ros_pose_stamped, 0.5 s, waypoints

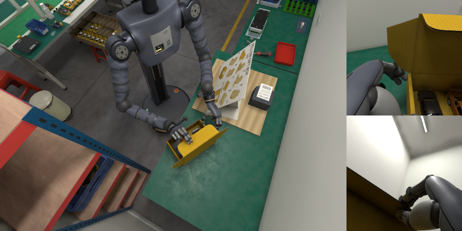R 608 -201 1018, 98 -5 17, -17 0 99, 0, tips 16 42 124, 24 55 126, 8 55 125, -10 43 56, -22 42 51. L 577 -24 898, 29 -61 -73, -95 -24 -18, 63, tips 15 -8 124, 24 -86 125, 6 -87 125, -10 -40 66, -22 -39 59. Base. Camera 759 -352 1815, -36 20 -91, 59 80 -6
right_pose: {position: {x: 0.6078, y: -0.2008, z: 1.0183}, orientation: {x: 0.467, y: 0.445, z: 0.529, w: 0.552}}
right_gripper: {position: 0.0000}
right_thumb: {thumb_x: 0.0159, thumb_y: 0.0424, thumb_z: 0.1241}
right_index: {index_x: 0.0236, index_y: 0.0547, index_z: 0.1255}
right_middle: {middle_x: 0.0080, middle_y: 0.0548, middle_z: 0.1249}
right_ring: {ring_x: -0.0098, ring_y: 0.0425, ring_z: 0.0558}
right_little: {little_x: -0.0222, little_y: 0.0423, little_z: 0.0509}
left_pose: {position: {x: 0.5775, y: -0.0242, z: 0.8978}, orientation: {x: 0.715, y: -0.596, z: 0.331, w: 0.151}}
left_gripper: {position: 0.0632}
left_thumb: {thumb_x: 0.0148, thumb_y: -0.0083, thumb_z: 0.1240}
left_index: {index_x: 0.0239, index_y: -0.0865, index_z: 0.1252}
left_middle: {middle_x: 0.0061, middle_y: -0.0867, middle_z: 0.1255}
left_ring: {ring_x: -0.0102, ring_y: -0.0400, ring_z: 0.0658}
left_little: {little_x: -0.0215, little_y: -0.0386, little_z: 0.0592}
base: {forward: 0.0000, left: 0.0000, turn_left: 0.000}

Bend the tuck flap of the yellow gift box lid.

right_pose: {position: {x: 0.6132, y: -0.2018, z: 1.0052}, orientation: {x: 0.466, y: 0.444, z: 0.529, w: 0.552}}
right_thumb: {thumb_x: 0.0186, thumb_y: 0.0658, thumb_z: 0.1130}
right_index: {index_x: 0.0207, index_y: 0.0416, index_z: 0.1203}
right_middle: {middle_x: 0.0056, middle_y: 0.0414, middle_z: 0.1183}
right_ring: {ring_x: -0.0099, ring_y: 0.0420, ring_z: 0.0563}
right_little: {little_x: -0.0219, little_y: 0.0423, little_z: 0.0508}
left_pose: {position: {x: 0.5780, y: -0.0244, z: 0.8882}, orientation: {x: 0.715, y: -0.601, z: 0.326, w: 0.146}}
left_gripper: {position: 0.0688}
left_thumb: {thumb_x: 0.0043, thumb_y: -0.0027, thumb_z: 0.1229}
left_index: {index_x: 0.0239, index_y: -0.0867, index_z: 0.1252}
left_middle: {middle_x: 0.0061, middle_y: -0.0869, middle_z: 0.1255}
left_ring: {ring_x: -0.0103, ring_y: -0.0400, ring_z: 0.0656}
left_little: {little_x: -0.0209, little_y: -0.0388, little_z: 0.0584}
